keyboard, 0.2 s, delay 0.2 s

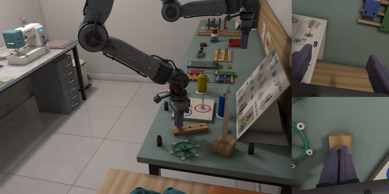R 98 638 948, 0 100 0, -31 0 95, 6. L 471 425 1327, 0 100 0, 28 0 96, 94. Base. Camera 688, -3 47 88, 100 7 0

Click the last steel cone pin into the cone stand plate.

R> a5 r31 w17 x6
